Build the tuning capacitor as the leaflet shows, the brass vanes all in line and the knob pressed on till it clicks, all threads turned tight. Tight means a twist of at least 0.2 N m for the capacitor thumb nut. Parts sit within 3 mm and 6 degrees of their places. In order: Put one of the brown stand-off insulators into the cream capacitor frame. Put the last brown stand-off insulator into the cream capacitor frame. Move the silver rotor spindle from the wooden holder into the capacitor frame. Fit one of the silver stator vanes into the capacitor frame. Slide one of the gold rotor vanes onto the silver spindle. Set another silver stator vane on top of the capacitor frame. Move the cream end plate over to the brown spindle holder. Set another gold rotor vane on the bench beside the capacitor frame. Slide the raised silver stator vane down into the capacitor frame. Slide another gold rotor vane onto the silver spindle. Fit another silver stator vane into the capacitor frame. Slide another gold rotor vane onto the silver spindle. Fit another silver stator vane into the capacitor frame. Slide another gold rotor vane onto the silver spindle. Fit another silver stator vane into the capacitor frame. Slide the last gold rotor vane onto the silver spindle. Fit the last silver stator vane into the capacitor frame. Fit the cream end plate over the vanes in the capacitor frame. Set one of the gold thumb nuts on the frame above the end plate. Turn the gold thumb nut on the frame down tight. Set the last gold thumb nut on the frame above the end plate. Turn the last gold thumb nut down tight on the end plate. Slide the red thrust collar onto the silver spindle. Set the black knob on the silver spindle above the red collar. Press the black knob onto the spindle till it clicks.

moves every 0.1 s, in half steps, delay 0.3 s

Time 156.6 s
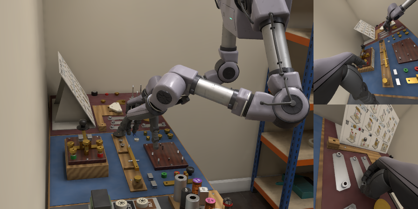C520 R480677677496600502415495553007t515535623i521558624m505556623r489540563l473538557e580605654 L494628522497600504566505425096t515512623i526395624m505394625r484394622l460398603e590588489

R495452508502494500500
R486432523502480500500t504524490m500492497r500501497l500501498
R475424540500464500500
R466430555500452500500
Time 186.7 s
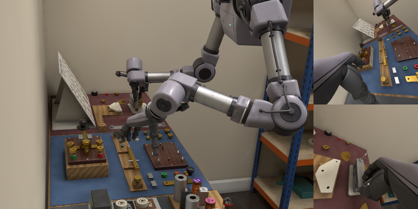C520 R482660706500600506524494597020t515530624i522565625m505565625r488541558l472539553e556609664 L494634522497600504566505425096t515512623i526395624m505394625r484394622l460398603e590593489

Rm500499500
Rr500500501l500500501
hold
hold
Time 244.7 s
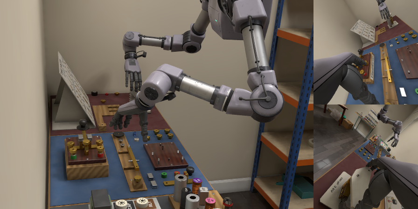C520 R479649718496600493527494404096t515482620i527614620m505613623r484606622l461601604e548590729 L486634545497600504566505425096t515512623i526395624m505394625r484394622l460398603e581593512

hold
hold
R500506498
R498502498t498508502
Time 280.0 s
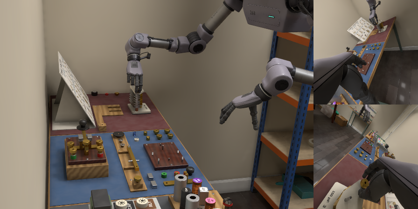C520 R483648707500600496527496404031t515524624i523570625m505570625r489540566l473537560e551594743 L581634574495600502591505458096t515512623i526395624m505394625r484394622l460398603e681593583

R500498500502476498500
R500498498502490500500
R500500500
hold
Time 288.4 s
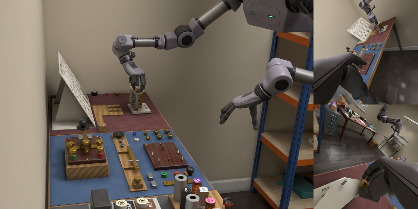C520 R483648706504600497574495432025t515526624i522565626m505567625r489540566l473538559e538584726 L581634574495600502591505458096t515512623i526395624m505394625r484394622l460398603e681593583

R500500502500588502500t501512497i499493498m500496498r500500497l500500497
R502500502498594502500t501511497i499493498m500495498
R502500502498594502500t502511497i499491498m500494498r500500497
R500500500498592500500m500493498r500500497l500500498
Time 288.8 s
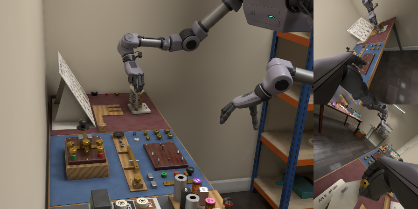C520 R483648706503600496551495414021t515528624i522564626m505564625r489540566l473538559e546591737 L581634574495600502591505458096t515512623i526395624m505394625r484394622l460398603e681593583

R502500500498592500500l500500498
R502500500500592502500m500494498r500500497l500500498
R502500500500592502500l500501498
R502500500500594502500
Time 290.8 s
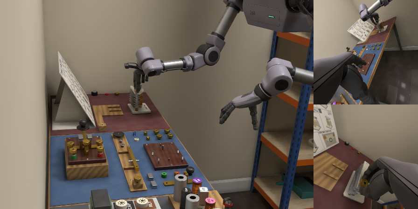C520 R482648706499600505495495600018t515530624i522563625m505563625r488542556l472540551e562599702 L581634574495600502591505458096t515512623i526395624m505394625r484394622l460398603e681593583

Rt500511497
Ri499491497m500495498
R502500500
Rt501512497
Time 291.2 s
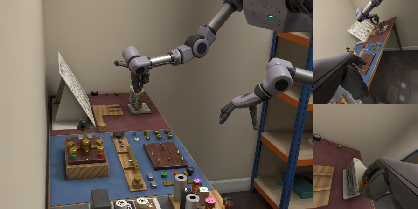C520 R482648706501600505538494592018t516530624i522563625m505562625r488542556l472540551e550590699 L580634574495600502591505458096t515512623i526395624m505394625r484394622l460398603e681593583

Rt501509498i500494498m500497499
Rt500503500i500498500m500499500
R502500500500496498500t500499500i500501500m500501500
R502500500500490498500
R502500498500482500500i500501500m500501500
R502500498498464500500t500499500i500501500m500502500
R500502500498442500500t500497500i500503500m500504500
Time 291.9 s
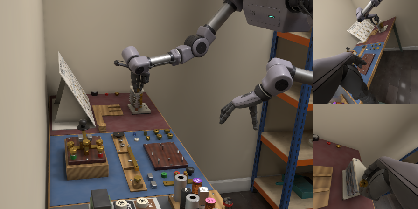C520 R482648706502600505538494592019t515528624i522563626m505562625r488543556l472540551e550590699 L581634574495600502591505458096t515512623i526395624m505394625r484394622l460398603e681593583

R500502500500418500500t500495500i501507499m500506500r500499503l500499502
R502500500500400502500t500496500r500499505l500499504
R502500502500390502500t500498500i500503500r500499505l500499504
R502500502500388502500r500499505l500499505
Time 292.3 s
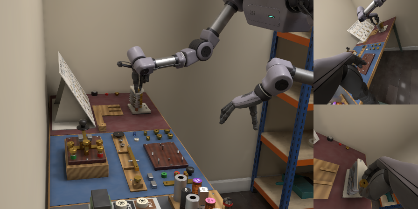C520 R483648706501600505511495599023t516527624i522566626m505565625r488543556l472540551e558596701 L581634574495600502591505458096t515512623i526395624m505394625r484394622l460398603e681593583

R500500502500388502500m500501500r500499505l500499504
R500500502500388502500r500498504
R500500502500390502500l500499502
R498498502500388500500
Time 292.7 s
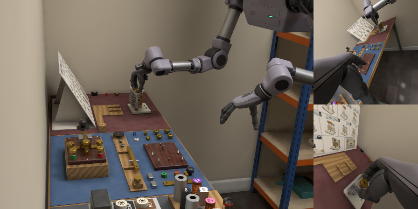C520 R483648706498600504446495584032t515523624i523571625m505570625r488542561l473539555e578607709 L581634574495600502591505458096t515512623i526395624m505394625r484394622l460398603e681593583

R498498502498390500500
R498498502496388500500
R500498502498388500500
R498498500498388500500
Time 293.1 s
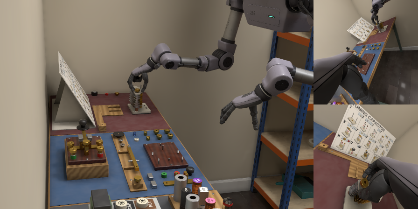C520 R483648706496600502400496505032t515523624i523570625m505570625r489540566l473537559e587610727 L581634574495600502591505458096t515512623i526395624m505394625r484394622l460398603e681593583

R496498500498388498500
R496496500498388496500
R496496500498390496500
R496496500498388498500
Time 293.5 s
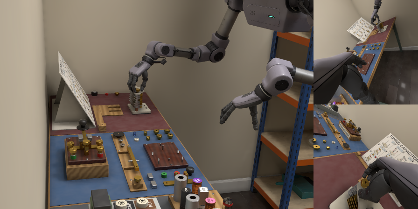C520 R483649706496600498430496429032t515523624i523570625m505570625r489540566l473537559e578604749 L581634574495600502591505458096t515512623i526395624m505394625r484394622l460398603e681593583

R498496500498388498500
R498496498498392496500
R500496498500410496500
R502496496500430498500t499500500
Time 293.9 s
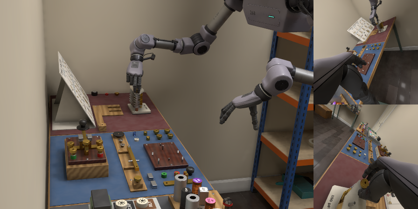C520 R483649707499600496506496400032t515523624i523570625m505570625r489540566l473537559e557596747 L581634574495600502591505458096t515512623i526395624m505394625r484394622l460398603e681593583

R502498500502456498500
R500498500502476498500
R500498500502490498500
hold
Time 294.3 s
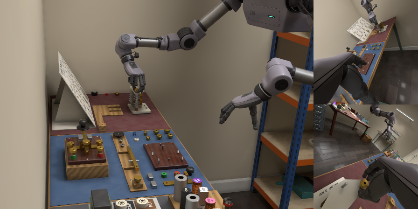C520 R483648706502600496567495426032t515523624i523570625m505570625r489540566l473537559e540586729 L581634574495600502591505458096t515512623i526395624m505394625r484394622l460398603e681593583

hold
R500500500500500500500
Rt500501500i500498500m500499500
R498498500t500505500i500495500m500496500
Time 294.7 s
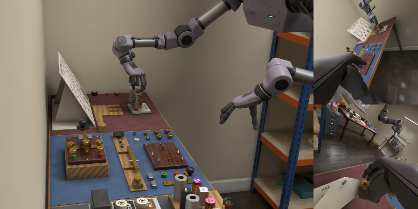C520 R483648706504600497575495434032t515523624i523570625m505570625r489540566l473537559e537584725 L581634574495600502591505458096t515512623i526395624m505394625r484394622l460398603e681593583

R498498500500502500500i500495500
R500498500500508500500t500504500i499495500m500496500
R500500502500516500500t500504500i500496500m500496500
R500502504500532500500t500499500i500497500m500496500
R500502502500552500500t501502500m500500499
R500502502500572500500t501507498i500495498m500498499r500501498l500501498
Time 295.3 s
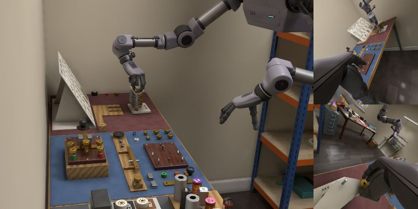C520 R482648706504600497573495432024t515527624i522565625m505566625r489540566l473537559e538584726 L581634574495600502591505458096t515512623i526395624m505394625r484394622l460398603e681593583

R500500504500588502500t501513496i499493497m500496498r500500497l500500497
R502500504498594502500t501512496
R502500502498594502500t502511497i499491498m500494498r500500497l500500498
R500498500498594500500r500500497l500500498
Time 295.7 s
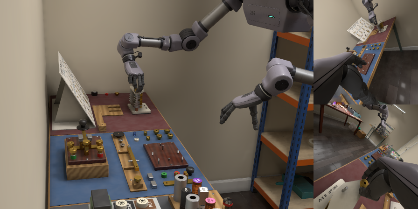C520 R482648706503600496551496414021t515528624i522564626m505564625r489540566l473537559e546591737 L581634574495600502591505458096t515512623i526395624m505394625r484394622l460398603e681593583

R500498500498594502500l500500498
R502500500498594502500r500500497l500500498
R502500500500594502500l500501498
R500500500500594502500
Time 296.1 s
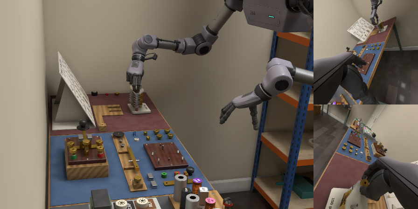C520 R483648707500600496475496403018t515531623i522564626m505564624r489540561l473538556e564598752 L581634574495600502591505458096t515512623i526395624m505394625r484394622l460398603e681593583

R502500500500594502500r500501498l500501498
R502500500502594502500
R502500500502596502500
R502500500502592500500i499491497r500501499l500501499
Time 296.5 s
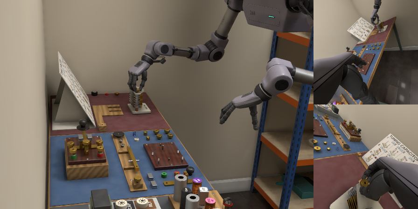C520 R483648706497600497418495443018t515531624i522564626m505564624r489540558l473538553e580606747 L581634574495600502591505458096t515512623i526395624m505394625r484394622l460398603e681593583

R500500500502596500500
R500500500504594500500
R502500500504594500500t501508498i499492498r500501499l500501499
R500500500502592500500t501510497i499491497
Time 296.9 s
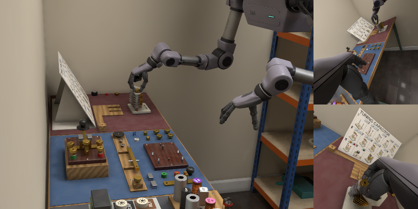C520 R483648706495600499401495510018t515531624i522564626m505564625r488541557l473539552e587610727 L581634574495600502591505458096t515512623i526395624m505394625r484394622l460398603e681593583

R500500500502592500500
R500500498502594500500t500511497
R500500498502594500500
R500500500500590498500
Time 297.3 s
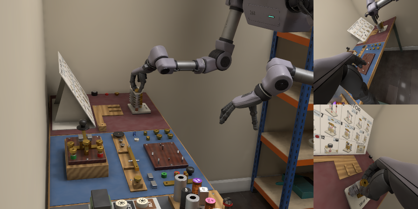C520 R483648706496600503431495572018t516531624i522564626m505563624r488543556l472540551e580608711 L581634574495600502591505458096t515512623i526395624m505394625r484394622l460398603e681593583

R500498502500588498500
R502498502500578500500
R502498502500560500500
R502498502500532498500t501509497i499493498m500496498
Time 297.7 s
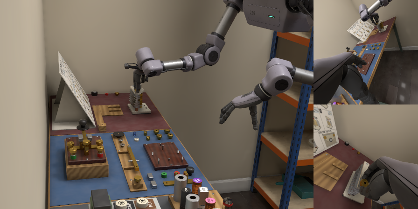C520 R482648706499600505494495600018t515530624i522563625m505563624r488543556l472540551e562599702 L581634574495600502591505458096t515512623i526395624m505394625r484394622l460398603e681593583

Rt502511497
Rt502512497m500495498
Rm500496499
Rt501510498i500495499m500497499
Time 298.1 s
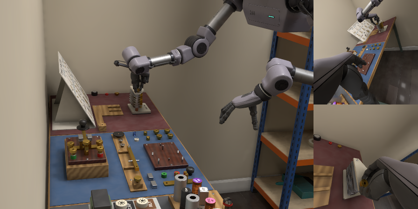C520 R482648706502600505538495592018t515530624i522563625m505563624r488543556l472540551e550590699 L581634574495600502591505458096t515512623i526395624m505394625r484394622l460398603e681593583

Rt500503499i500498499m500499499
R502500502500496502500t500499500i500501500m500501500
R502500502500492502500
R502500500500484500500t500500499i500501500m500502500
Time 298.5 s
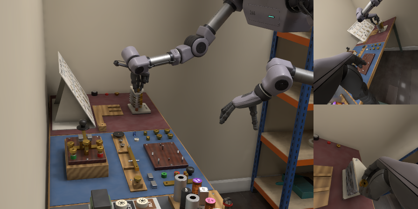C520 R482648706502600505538494592018t516529624i522563625m505562624r488543556l472540551e550590699 L581634574495600502591505458096t515512623i526395624m505394625r484394622l460398603e681593583

R500500500500464500500t499500500i500501500
R500502500500442500500t499498500i500503500m500504500
R502504500500418500500t499496500i500504500
R502502500500398500500r500500501
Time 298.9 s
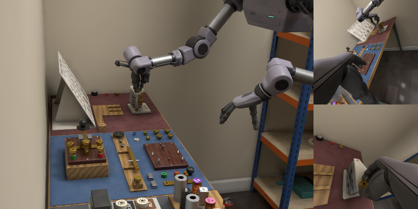C520 R482648706501600505529495596022t516527624i522564625m505564624r488543556l472540551e552591700 L581634574495600502591505458096t515512623i526395624m505394625r484394622l460398603e681593583

R502500502500392500500t500498500i500503500m500502501r500498505l500499504
R502500502500390502500i500502500m500503501r500497506
R500500502500390502500i500502500r500497507l500499504
R500500502500388502500r500499506l500499504
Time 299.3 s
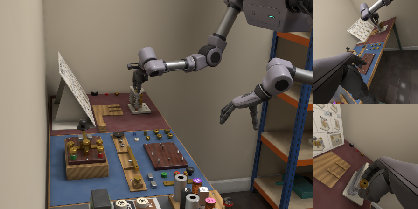C520 R483648706499600505464495593029t515524624i522568625m505567624r488543556l472540551e568602704 L581634574495600502591505458096t515512623i526395624m505394625r484394622l460398603e681593583

R500498502498390500500l500499504
R498498502498390500500l500499504
R498498500498388502500
R498498500498386500500l500499501
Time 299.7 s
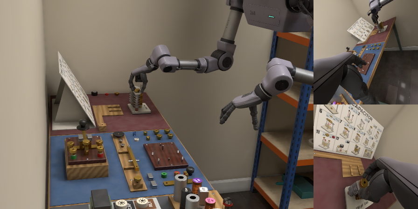C520 R483648706496600503411495545032t515523624i523570625m505570625r489539563l473539555e585609717 L581634574495600502591505458096t515512623i526395624m505394625r484394622l460398603e681593583

R498498500498388500500
R498498500496388498500
R498498502498390498500
R496496502498390498500
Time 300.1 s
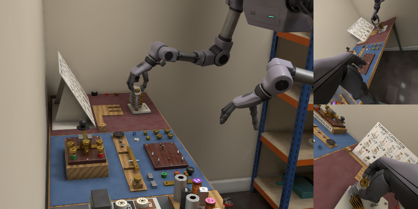C520 R483649706496600500412496453032t515523624i523570625m505570625r489540565l473538559e584608740 L581634574495600502591505458096t515512623i526395624m505394625r484394622l460398603e681593583

R496498500498390498500
R498496498498386498500
R498496498498390496500
R498498498498394496500
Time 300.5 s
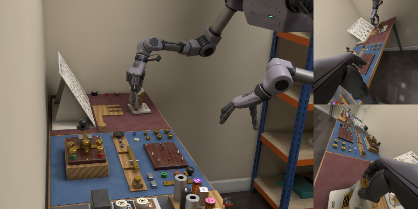C520 R483649707498600497475497403031t515524624i523570625m505570625r489540565l473537559e568600753 L581634574495600502591505458096t515512623i526395624m505394625r484394622l460398603e681593583

R498496496500408496500
R500496496500430498500
R502498498500456498500r500500501
R502498502502476498500
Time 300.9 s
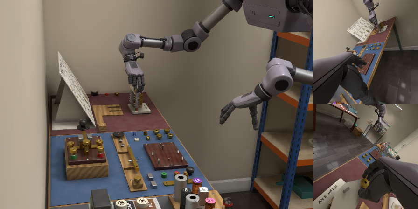C520 R482648707502600496553496415031t515524624i523570625m505570625r489540565l473537559e546591738 L581634574495600502591505458096t515512623i526395624m505394625r484394622l460398603e681593583

R500498500
hold
hold
Rt500503500i500497500m500497500
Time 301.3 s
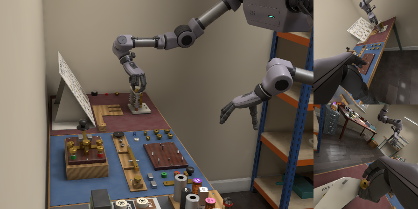C520 R483648707504600496575495434031t515524624i523570625m505570625r489540566l473537559e537584726 L581634574495600502591505458096t515512623i526395624m505394625r484394622l460398603e681593583

R502498498500502500500t500504500i500495500m500496500
R502498498500508500500t500504500m500496500
R500500500500516500500t500504500i500495500m500496500
R500502502500532500500t500499500i500496500m500496500
R500502502500552500500t500503500i500499500m500499500r500500499
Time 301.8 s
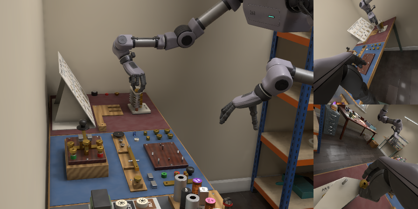C520 R483648706504600497574495433026t515526624i522567625m505567625r489540566l473537559e537584726 L581634574495600502591505458096t515512623i526395624m505394625r484394622l460398603e681593583

R502502504500572500500t501507498i500498499m500498499r500500497l500500498
R502500504498586500500t501513497i500495498m500497498
R502500502498594502500m500495498r500500497l500500497
R502500502498594502500t501511497i499492498m500493497r500500497
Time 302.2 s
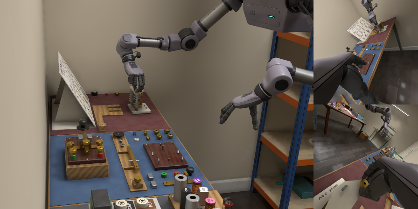C520 R483648706503600497551496414021t515528624i522564625m505564625r489540566l473537559e543589733 L581634574495600502591505458096t515512623i526395624m505394625r484394622l460398603e681593583

R502500500498594502500r500500497l500500498
R502500500498594502500r500500497l500500498
R502500500498594502500t502511497r500500497l500500498
R502500500500596502500l500501498
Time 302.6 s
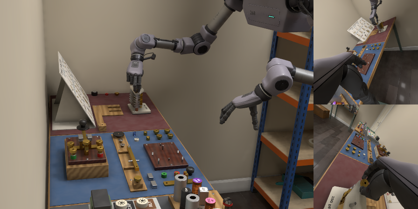C520 R483648707500600496493496400018t514531624i522564625m505564625r489540562l473537556e560597750 L581634574495600502591505458096t515512623i526395624m505394625r484394622l460398603e681593583

R502500500500594502500r500501497l500501498
R502500500500592502500
R502500500500594502500
R502500500502592500500r500501499l500501498
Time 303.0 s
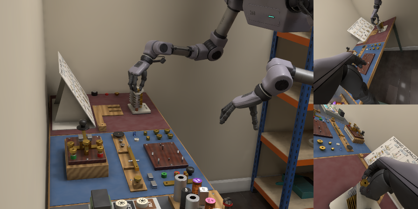C520 R483648706497600497424495436018t514531624i522564625m505564625r489540559l473538554e578604750 L581634574495600502591505458096t515512623i526395624m505394625r484394622l460398603e681593583

R502500500502596500500
R502500500504594500500
R502500500504594500500t502510497r500502499l500501499
R500500500502594500500
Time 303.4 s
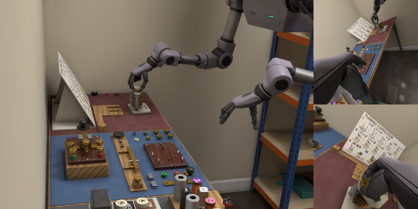C520 R483648706495600499400495500018t515532624i522564625m505564625r488541556l473539552e587610732 L581634574495600502591505458096t515512623i526395624m505394625r484394622l460398603e681593583

R500500500502594500500
R500500498502592500500
R500500498502594500500
R500500498502592500500
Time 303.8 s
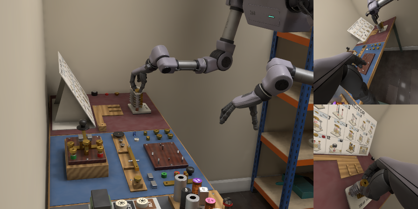C520 R483648706496600502425496566018t515531624i522564625m505564625r488543555l472540550e583609714 L581634574495600502591505458096t515512623i526395624m505394625r484394622l460398603e681593583

R500500500500592500500
R500500500500592498500
R500500502500576498500
R502500502500558500500t505511497m500493498
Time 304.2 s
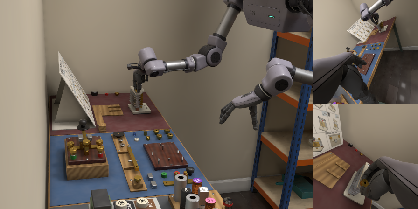C520 R483648706498600505485495599018t514531624i522564625m505564625r488543555l472540550e568602703 L581634574495600502591505458096t515512623i526395624m505394625r484394622l460398603e681593583

R504500502500534500500
R504500500500512498500
hold
hold
